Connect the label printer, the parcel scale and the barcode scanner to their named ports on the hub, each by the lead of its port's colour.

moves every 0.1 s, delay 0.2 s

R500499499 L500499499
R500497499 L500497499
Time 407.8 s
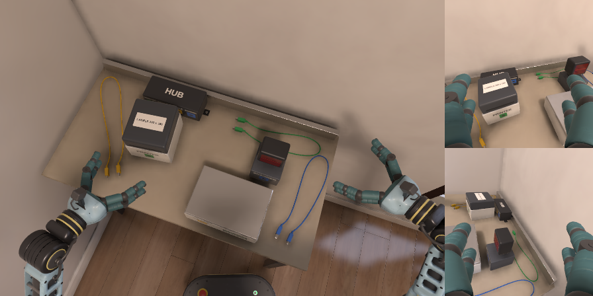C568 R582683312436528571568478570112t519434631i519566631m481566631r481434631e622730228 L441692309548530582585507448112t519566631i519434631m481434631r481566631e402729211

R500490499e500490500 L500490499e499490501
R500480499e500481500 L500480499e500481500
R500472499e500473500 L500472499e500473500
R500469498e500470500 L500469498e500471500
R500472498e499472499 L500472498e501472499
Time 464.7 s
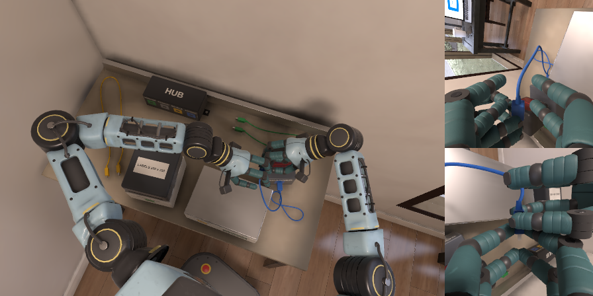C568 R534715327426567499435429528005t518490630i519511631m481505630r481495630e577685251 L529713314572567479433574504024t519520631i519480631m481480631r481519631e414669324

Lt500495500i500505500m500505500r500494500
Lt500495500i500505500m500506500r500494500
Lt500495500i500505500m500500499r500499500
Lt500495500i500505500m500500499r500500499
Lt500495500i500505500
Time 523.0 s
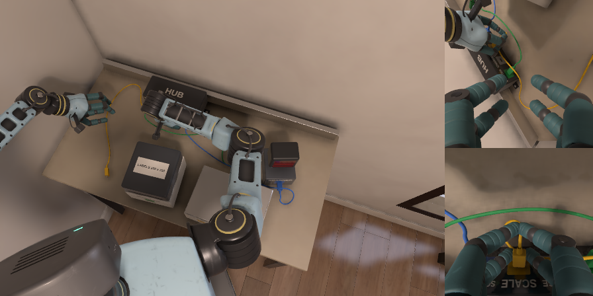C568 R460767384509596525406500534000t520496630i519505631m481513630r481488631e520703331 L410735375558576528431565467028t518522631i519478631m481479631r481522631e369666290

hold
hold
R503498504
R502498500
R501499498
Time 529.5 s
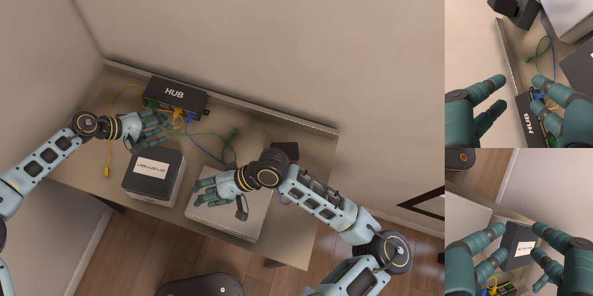C568 R492712301430571487430429487031t519477631i519524631m481523631r481477631e591690264 L461713351576556532463579451030t518523631i519477631m481477631r481523631e390658267

L475508517496468492500
L470512519499467496500
L467513519501467499500
L466513519502467500500
L465510518502467500500
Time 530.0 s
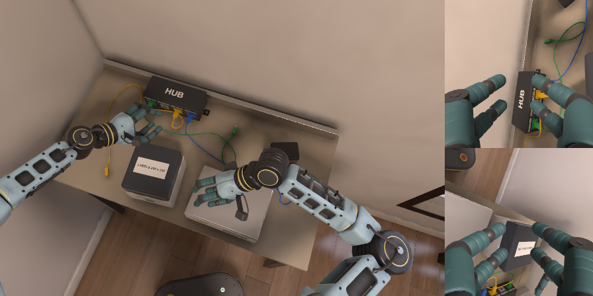C568 R492712301430571487430429487031t519477631i519524631m481523631r481477631e591690264 L452716360562550560498578438030t518523631i519477631m481477631r481523631e385657264

L465507516502467500500
L464505513502467499500e507493502
L463504511501466497500e504500502
L463505507499466495500e499509502
L464506503497466493500e496514501
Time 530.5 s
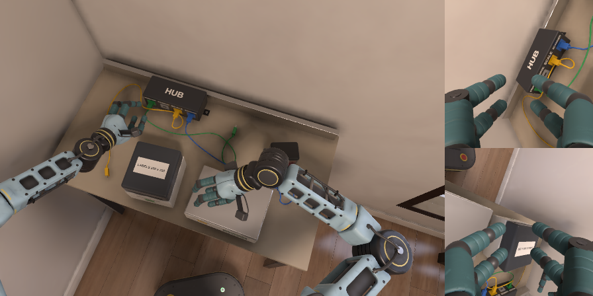C568 R492712301430571487430429487031t519477631i519524631m481523631r481477631e591690264 L436719367529547583528579446030t518523631i519477631m481477631r481523631e386654264

L466509498495467491500e494519501
L467512494493468489500e493521500
L469516490491469488500e495518500
L470519486489469487500e499512501
L472521482487470486500
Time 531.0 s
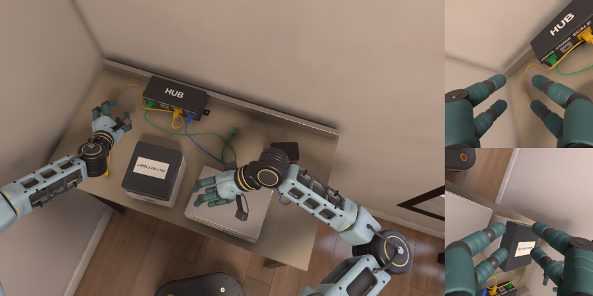C568 R492712301430571487430429487031t519477631i519524631m481523631r481477631e591690264 L421723367495552585561569461030t518523631i519477631m481477631r481523631e384661264

L475523479485471485500
L477526475484473485500
L480527473483474484500
L482528470482475484500
L485528467481476483500
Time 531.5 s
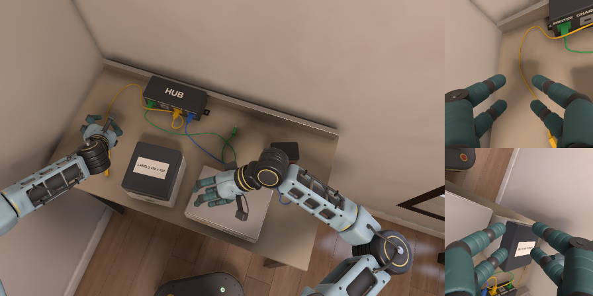C568 R492712301430571487430429487031t519477631i519524631m481523631r481477631e591690264 L410734358477571566586547479030t518523631i519477631m481477631r481523631e383664264

L488528465479477483500e496509498
L490528463479478482500e495509497
L493526462478479482500
L495526460478480481500
L497523460477481481500
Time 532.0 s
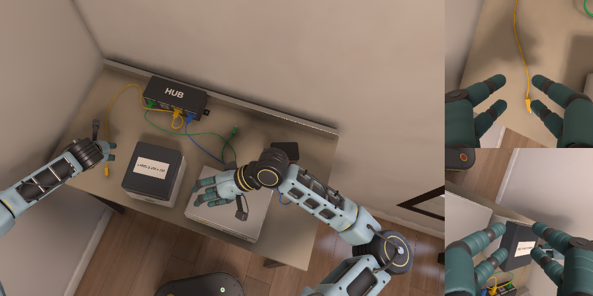C568 R492712301430571487430429487031t519477631i519524631m481523631r481477631e591691264 L406746343481592535598520501030t518523631i519477631m481477631r481523631e380668262

L498520461478483481500
L499513472484488486500
hold
L500502494
hold
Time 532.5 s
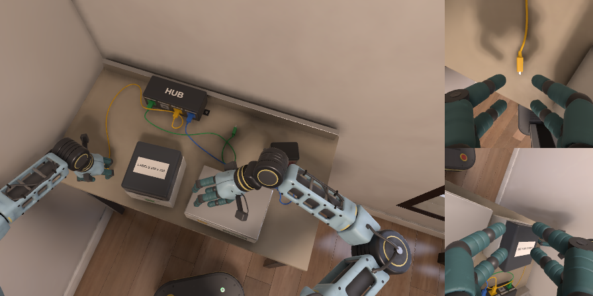C568 R492712301430571487430429487031t519477631i519524631m481523631r481477631e591691264 L405754329498600507598500519030t518523631i519477631m481477631r481523631e376673259

hold
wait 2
L500513500t500498500i500503500m500503500r500497500
L501525501t500494498i500508498m500508498r500492498
L501534501t500498500i500502500m500503500r500498500e511516506
L501533501t500492498i500512497m500512497r500488497e512516507
